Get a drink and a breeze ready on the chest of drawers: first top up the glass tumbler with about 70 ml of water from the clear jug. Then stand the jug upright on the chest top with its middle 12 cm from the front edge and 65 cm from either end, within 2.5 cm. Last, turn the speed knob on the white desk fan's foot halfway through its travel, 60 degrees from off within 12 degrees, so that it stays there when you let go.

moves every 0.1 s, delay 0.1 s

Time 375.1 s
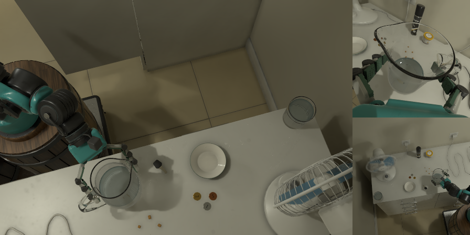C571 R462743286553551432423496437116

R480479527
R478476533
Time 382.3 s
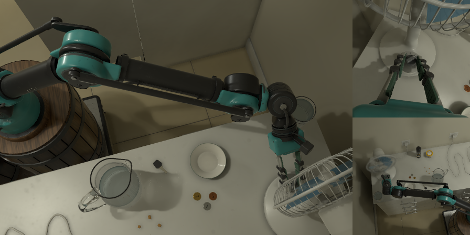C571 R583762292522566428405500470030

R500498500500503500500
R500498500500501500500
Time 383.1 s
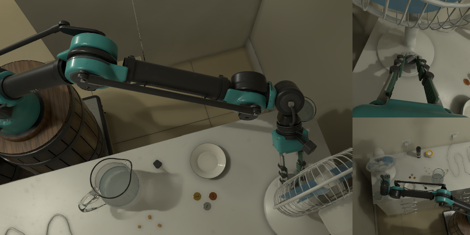C571 R583762292517566427403500477031

hold
hold
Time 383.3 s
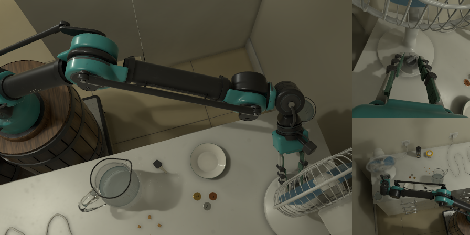C571 R583762291517566427403500477046

R499498502
R498493507
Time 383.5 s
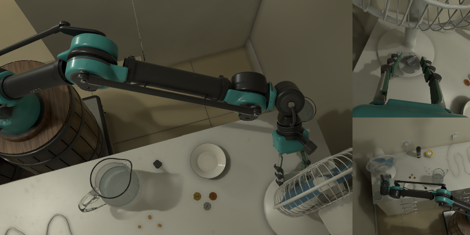C571 R583762291517566427403500477055

R496486514
R494478523
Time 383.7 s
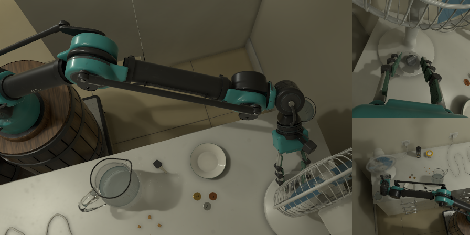C571 R583761292517566427403500477055

R492472530
R491470532
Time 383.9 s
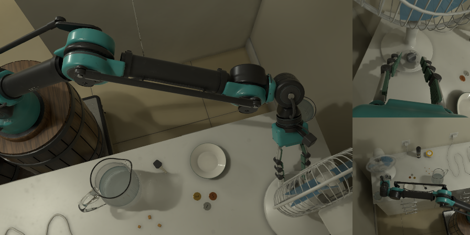C571 R582757297517566427403500477055

R492471530
R494478524
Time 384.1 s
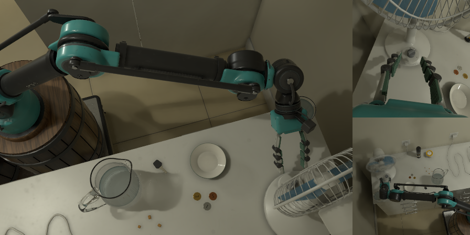C571 R580750304517566427403500477055

R495484517
R497491508
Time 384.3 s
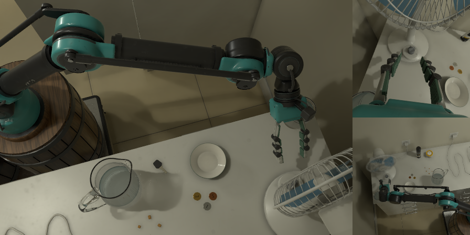C571 R579746310517566427403500477055

R498495502
hold
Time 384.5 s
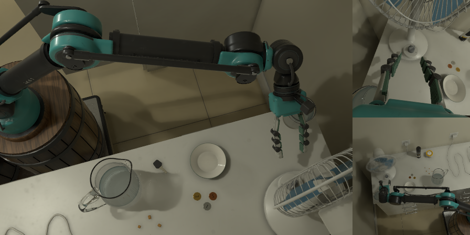C571 R578744312517566427403500477055

hold
R499498501
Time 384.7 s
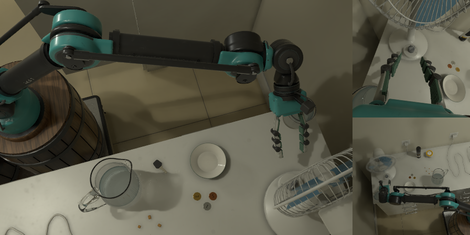C571 R578744312517566427403500477055

hold
hold
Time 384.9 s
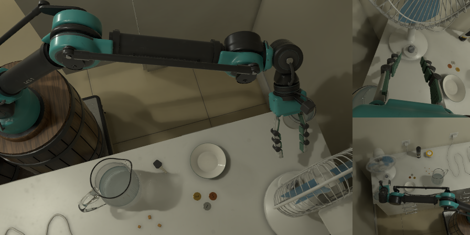C571 R578744312517566427403500477055

R499499501
hold
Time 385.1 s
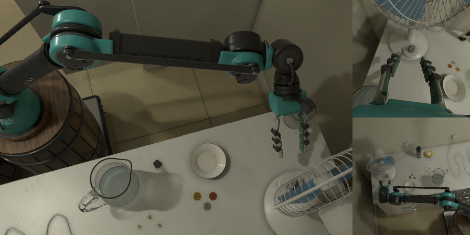C571 R578744312517566427403500477055

hold
hold
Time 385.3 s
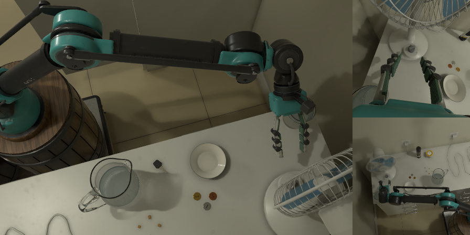C571 R578744312517566427403500477055

hold
hold
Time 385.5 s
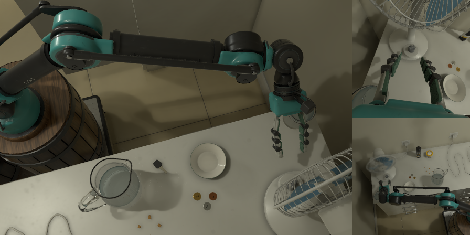C571 R578744312517566427403500477055

hold
hold
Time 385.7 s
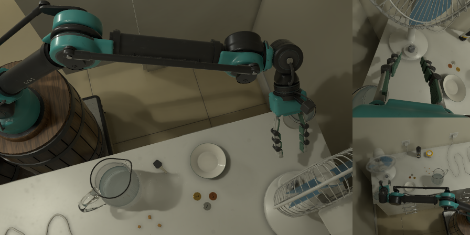C571 R578744312517566427403500477055

hold
hold
